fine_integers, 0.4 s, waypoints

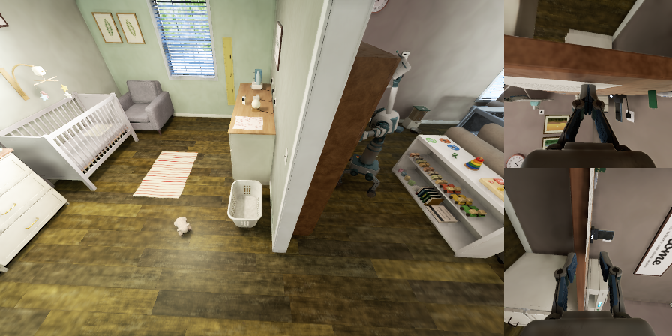R 572 -86 6, 95 31 -6, 2 11 99, 40. L 665 208 18, 46 -65 -61, 82 57 0, 0. Base. Camera 537 2338 1233, 33 -64 -69, -88 -47 1
57243,-8594,572,9930,15154,13313,3988,66540,20843,1849,10553,20236,-5116,0,0,0,0

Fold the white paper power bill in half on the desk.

60014,-7762,380,10941,14699,14173,3988,66420,20761,1352,10620,20321,-5155,53,2,22,1
